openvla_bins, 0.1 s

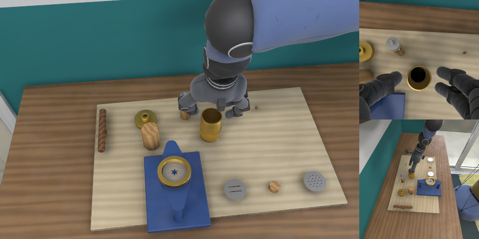R 77 -26 813, 0 31 95, 100 -8 3, 59, tips 0 -42 177, 15 40 178, -15 40 178. Camera 1551, -1 -59 -81

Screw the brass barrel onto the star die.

128 128 129 128 128 128 99 128 128 128 128 128 128 128 128 128
